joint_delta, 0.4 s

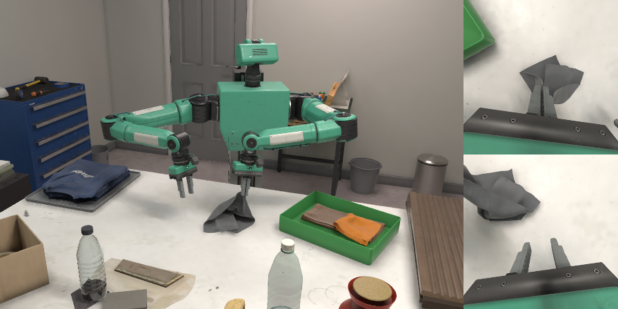R joints 71 71 -73 124 -96 82 5, 485 -316 942, 11 14 -98, 73 -68 -1, 38. L joints 93 11 -98 104 -97 76 -77, 501 -87 943, 14 -11 -98, 14 -98 13, 3. Torso joints 618. Base. Camera 2039 -301 1687, -93 10 -35, 10 100 2

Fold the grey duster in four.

R516397479442479541542500 L511537495573468484452503 T501 B500500500
